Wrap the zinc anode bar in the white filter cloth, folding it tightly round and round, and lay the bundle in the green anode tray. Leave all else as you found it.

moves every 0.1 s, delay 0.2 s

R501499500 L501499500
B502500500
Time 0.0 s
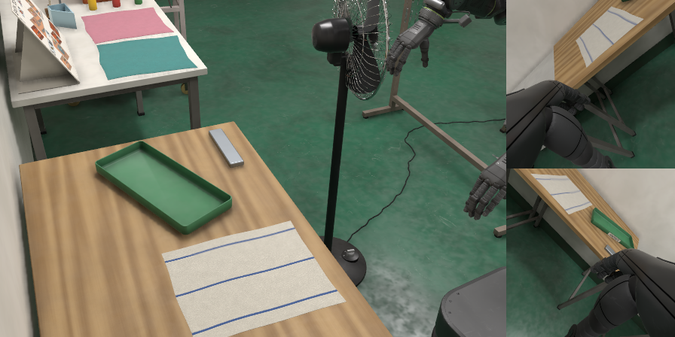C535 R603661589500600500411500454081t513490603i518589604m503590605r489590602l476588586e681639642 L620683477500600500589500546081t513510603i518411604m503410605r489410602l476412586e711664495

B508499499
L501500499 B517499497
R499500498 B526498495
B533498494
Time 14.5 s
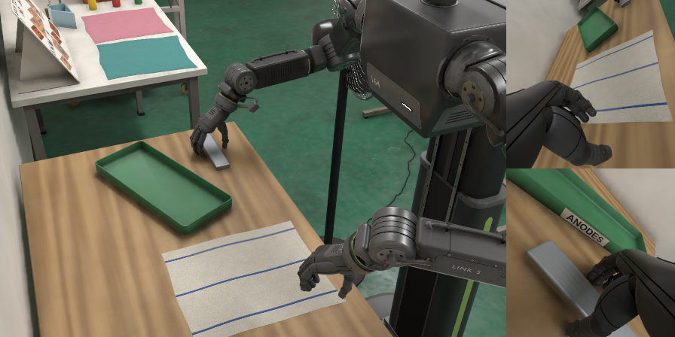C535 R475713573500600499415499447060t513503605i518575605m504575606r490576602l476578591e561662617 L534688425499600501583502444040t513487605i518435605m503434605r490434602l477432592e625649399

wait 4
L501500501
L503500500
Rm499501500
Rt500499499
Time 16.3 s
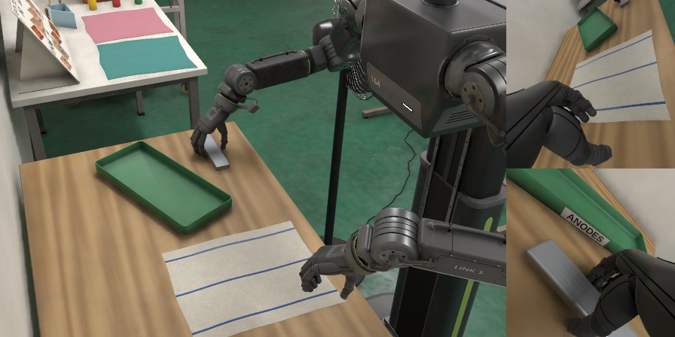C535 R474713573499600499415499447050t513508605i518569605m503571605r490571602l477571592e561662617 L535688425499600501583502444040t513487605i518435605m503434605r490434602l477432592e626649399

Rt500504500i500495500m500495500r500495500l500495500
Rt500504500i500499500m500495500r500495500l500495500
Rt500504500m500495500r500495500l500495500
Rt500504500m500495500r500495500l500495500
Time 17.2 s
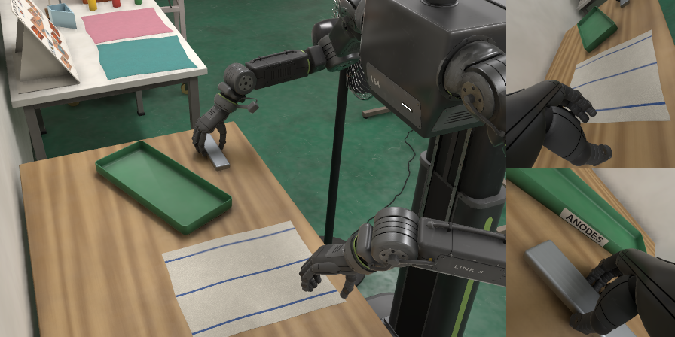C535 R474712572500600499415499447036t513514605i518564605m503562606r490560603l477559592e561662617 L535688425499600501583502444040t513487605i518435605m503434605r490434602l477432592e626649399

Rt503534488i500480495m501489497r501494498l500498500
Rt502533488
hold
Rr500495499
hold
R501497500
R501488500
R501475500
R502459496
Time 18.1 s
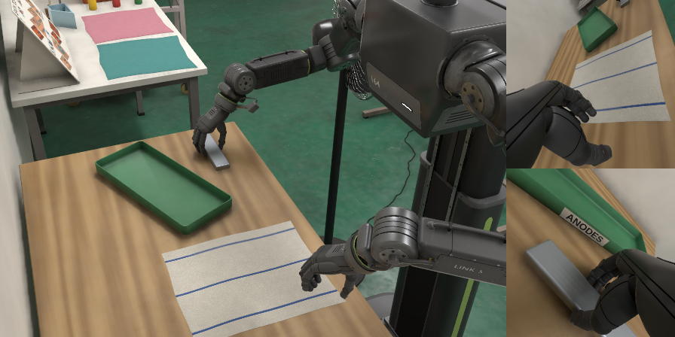C535 R474712573500600499415499447034t513516604i518564605m504562605r489560602l477558592e561662617 L535688425499600501583502444040t513487605i518435605m503434605r490434602l477432592e626649399

R505449488
R510454472
R514465456
R518480443e485519481
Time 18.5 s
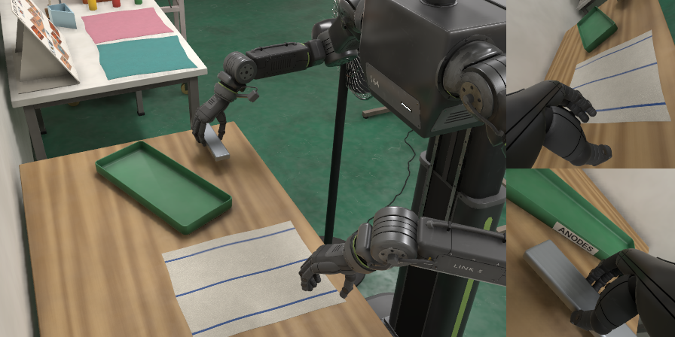C535 R475702571500600499415499447034t513516604i518564605m504562606r489560602l477558592e560659619 L535687425499600501583502444040t513487605i518435605m503434605r490434602l477432592e626649399

R520489436500501500500e480519479
R521495433e472512482
R521497433e464505485
R521498435e460505481
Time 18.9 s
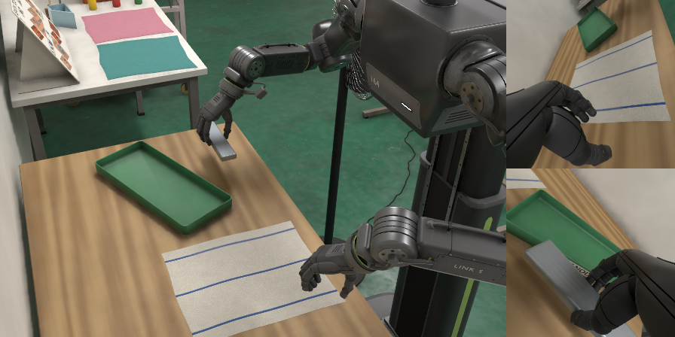C535 R480694554500600500415500447034t513516605i518564605m504562606r489560602l477558592e555663615 L535688425499600501583502444040t513487605i518435605m503434605r490434602l477432592e626649399

R521498435499500500500e459509473
R521498436499501500500e459511466
R521497435e445498466
R521496437499500500500e423472470
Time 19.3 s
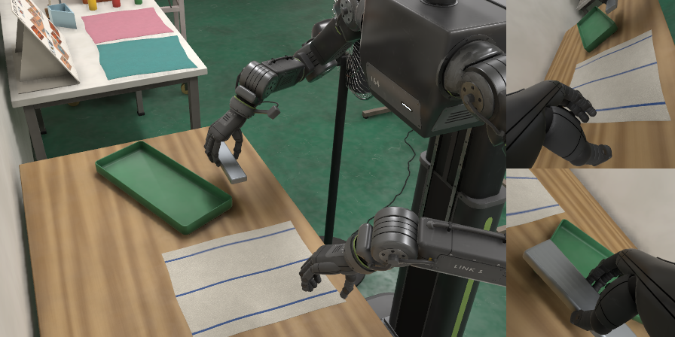C535 R487694531500600500415500448034t513516605i518564605m504562606r489560602l477558592e542666608 L535688425499600501583502444040t513487605i518435605m503434605r490434602l477432592e626649399

R519497442e408447468
R518498447499500499500e406432457
R517499449500501499500e416427439
R517499447e432431424
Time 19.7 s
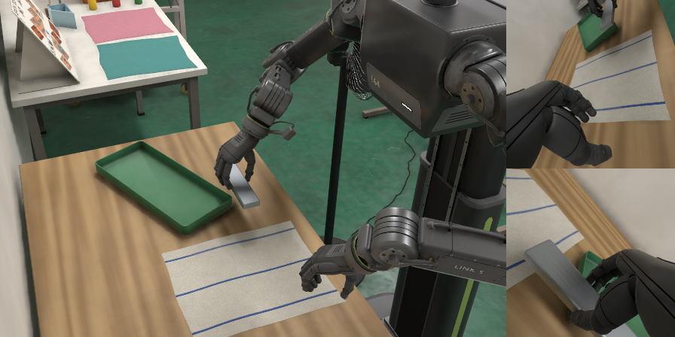C535 R494694508499600499414499448034t513516605i518564605m504562606r489560602l477558592e519661596 L535688425499600501583502444040t513487605i518435605m503434605r490434602l477432592e626649399

R517498443501501500500t501534488r501494498e451439414
R518497439501501500500e471454410
R519496437e487465412
R520500438500501500500e499474418
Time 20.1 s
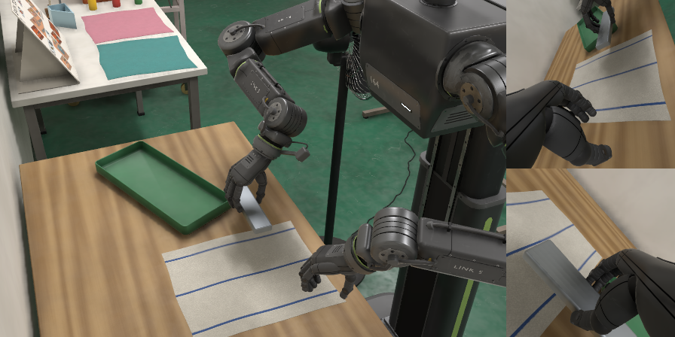C535 R500695489500600499414499449034t513516605i518564605m504562606r490560602l477558592e494639573 L535688425499600501583502444040t513487605i518435605m503434605r490434602l477432592e627649399

R518509444e508484427
R514521456e513500445
R509533474e513513467
R505538490e512521483
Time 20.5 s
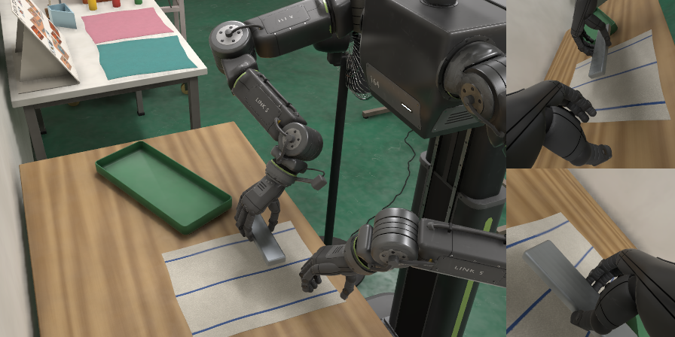C535 R506696468500600500413500450034t513516605i518564605m504562606r490559602l477558592e492629544 L535688424499600501583502444040t513487605i518435605m503434605r490434602l477432592e627648399

R502533499e509521494
R501523502e506515498
Re503508499
R501503502
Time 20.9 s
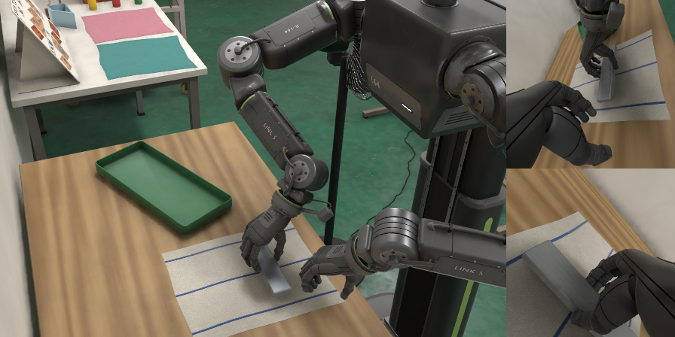C535 R508708461500600500413500450034t513516605i518564605m504562606r490559602l477558592e496634535 L535688424499600501583502444040t513487605i518435605m503434605r490434602l477432592e626649399

hold
hold
hold
hold
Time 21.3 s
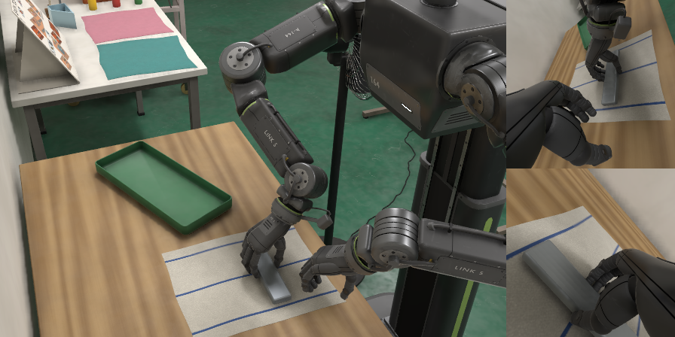C535 R508712461500600500413500450034t513516605i518564605m504562606r490559602l477558592e497637535 L535688424499600501583502444040t513487605i518435605m503434605r490434602l477432592e627649399

hold
R500496502
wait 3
Rt500529491i500483496m500490497r500496499
R501500501t500513498i500493499m500496499r500498500
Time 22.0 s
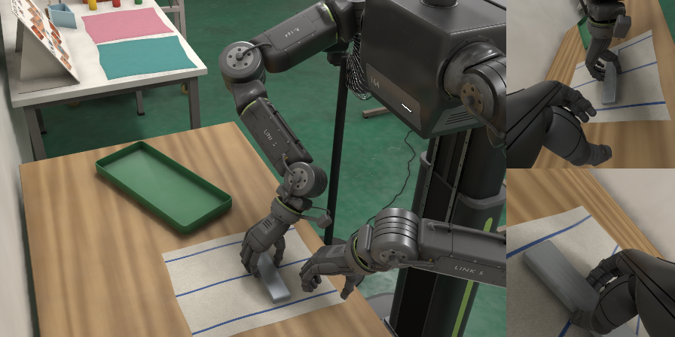C535 R508712461500600500413500450034t513516605i518564605m504562606r490559602l477558592e497636535 L535688424499600501583502444040t513487605i518435605m503434605r490434602l477432592e627649399

R501499501t500499500i500501500m500501500r500501500
R501496502r500501500l500501500 L501500502499501500500
R501487502t501499500i500502500m500502500r500502500l500503500 L502502506499503500500
R502479504500499500500t500499500i500502500m500502500r500502500l500504500 L503506511500506500500
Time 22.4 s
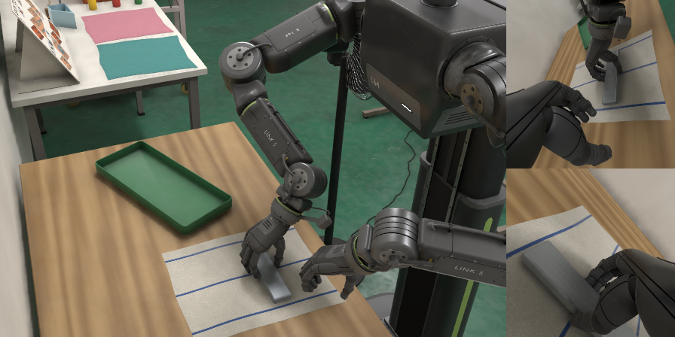C535 R508712461500600500413500450038t513513605i518565606m504563606r490561602l477558592e497637535 L535688425499600501583502444040t513487605i518435605m503434605r490434602l477432592e627649399

R505476511500490500500t500496500i500504500m500504500r500505500l500506500e489480513 L504510518500509500500
R509479521500479500500t500492500i500508500m500508500r500509500l501510500e486476523 L505514523500512500500
R514486532500467500500t500494500i500506500m500506500e483473537 L506516527500514500500
R517492540500458500500t500498500i500501500e484473546 L506517528500515500500
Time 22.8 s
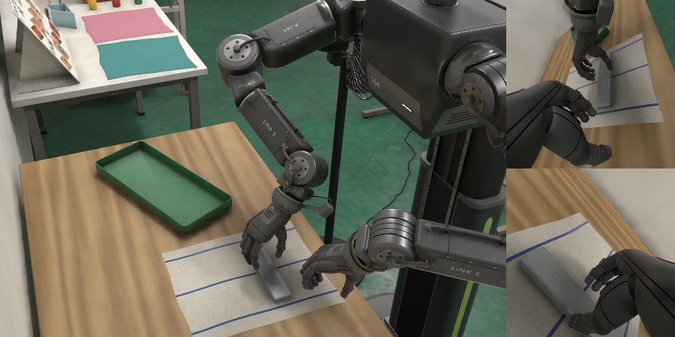C535 R509705463500600499417499445044t513511605i518568606m504566606r490565602l477563592e495633537 L536690428499600501578502438040t513487605i518435605m503434605r490434602l477432592e626650400

R520497545499454500500l500504500e487473549 L506517529500515500500
R521498547499452500500l499503500 L506517528500515500500
R521499547500451500500 L506517528500515500500
R520499546500452500500e497474541 L506516526500514500500
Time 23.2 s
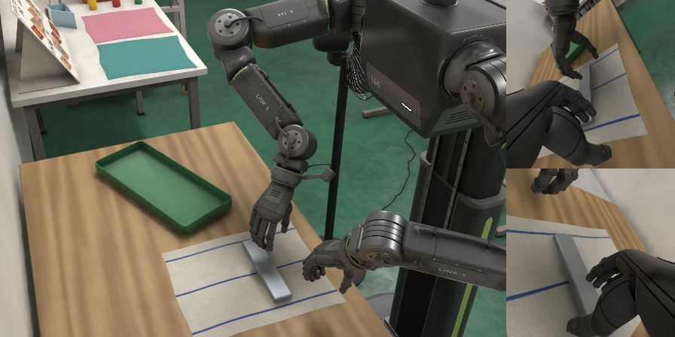C535 R514703475499600498451498413051t513507605i518571606m504571606r490571602l477572592e490624551 L537696438499600501566502425040t513487605i518435605m503434605r490434602l477432592e624654402

R518499541500457500500 L505513522500512500500
R515499534500465499500 L505510517500509500500
R510499522500477499500 L503505511
hold
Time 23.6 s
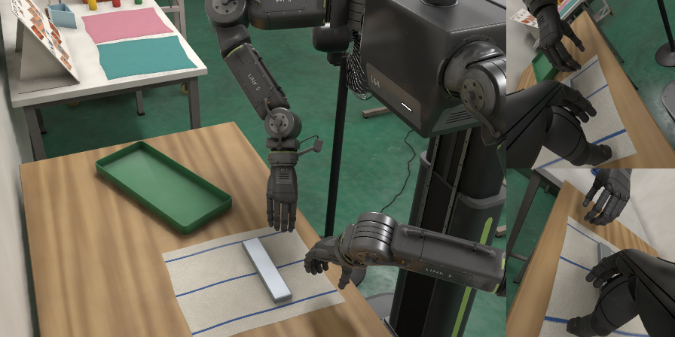C535 R521702490499600498503498400051t513507605i518571606m504571606r490571602l477573592e488616565 L539702446499600501553501415040t513487605i518435605m503434605r490434602l477432592e621658404

L501500502500501500500
hold
hold
hold
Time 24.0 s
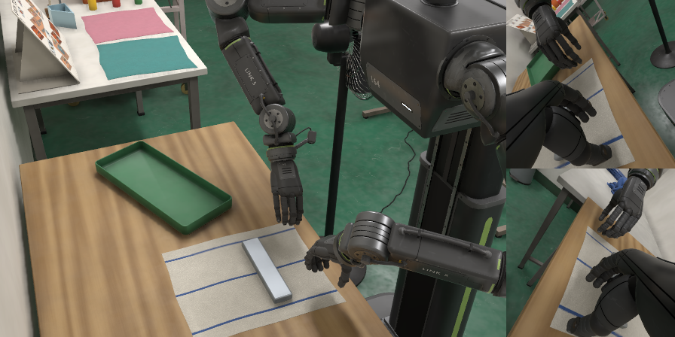C535 R522702494500600498518498402051t513507605i518571606m504571606r490571602l477573592e488611567 L540703448499600501550502414040t513487605i518435605m503434605r490434602l477432592e620659405

hold
R501500501
R501501501
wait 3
R501510500500500501500t500502500i500498500m500497500r500497500l500498500 L503510500
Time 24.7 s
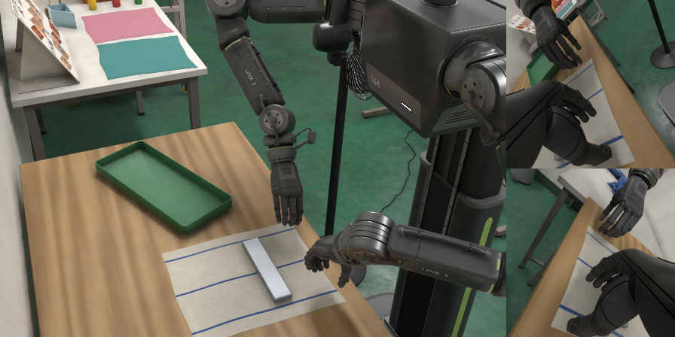C535 R522703494501600498518498402051t513507605i518571606m504571606r490571602l477573592e488611567 L540703448499600501550502414040t513487605i518435605m503434605r490434602l477432592e620659405

R502520499t500504500i500496500m500495500r500495500l500495500 L504520500
R501526499i500496500 L504526500
R501525500t499504500i500497500 L502524500500499501500
R501521501t500507499i499496499m500497499 L502520501
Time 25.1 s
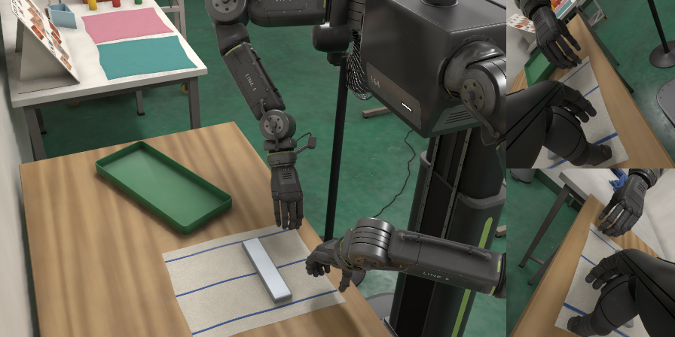C535 R523707494500600498518498402046t513510605i518568606m504568606r490567602l477569592e488614566 L540707447499600501550502414040t513487605i518435605m503434605r490434602l477432592e621660405

R501516501t500501500i500499500m500499500 L502515501
Rt500500499 L501508501
Rt500499500i500501500
Rt501499501m500501500 Lt501499500
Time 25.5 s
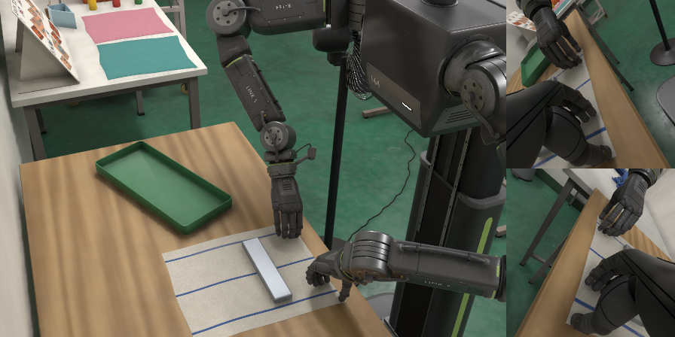C535 R523713494500600498518498402039t512514604i518565605m504565605r490566602l477568592e489621566 L541713448499600501551502414041t512488605i518435605m503434605r490434602l477432592e622661407

hold
Lt501499500
Rt502499501 Lt502499500
R500506500t501504500i500495500m500495500r500495500l500496500 L500506501t501495500i500505500m500505500r500505500l500504500
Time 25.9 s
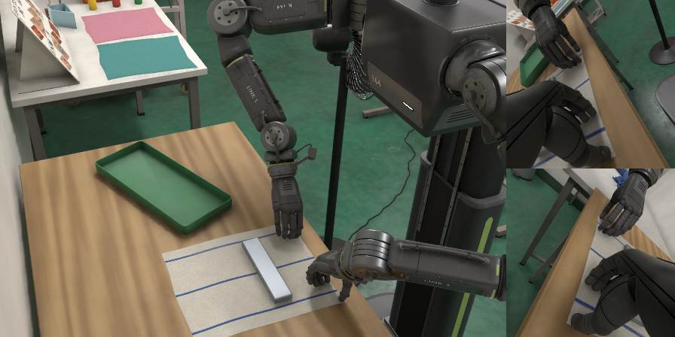C535 R523713494499600498518499402039t512514604i518565605m504565605r490566602l477568592e489621565 L541713448499600500551501414041t512488604i518435605m503434605r490434602l477432592e622662408

R500506499 L499506502
R501506498m500495500r500495500l500495500 L499506503r500505500l500504500
R501506497i500495500m500495500r500494500l500495500 L499506504i500505500m500505500r500505500l500504500
R501506497i500495500m500495500r500494500l500495500 L499506504t501494500i500506500m500505500r500505500l500504500
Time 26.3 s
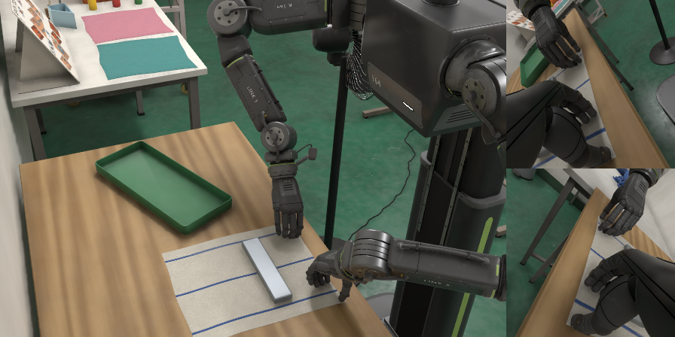C535 R523713493499600499518499402038t511513604i518563605m504563605r490562602l477564592e489621565 L541713448499600501551501414040t512489604i518436605m503437605r490438602l477435592e621662408

R501506496t502501500i500495500m500495500r500494500l500495500 L498506504t501498500m500505500r500505500l500505500
R501506496i500495500m500495500r500494500l500495500 L499506504i500506500m500505500r500505500l500505500
R501506496i500495500m500495500r500494500l500495500 L499506505t501498500i500506500m500505500r500505500l500505500
R502506497t502503500i500495500m500495500r500494500l500494500 L499506505t501497500i500505500m500505500r500505500l500505500
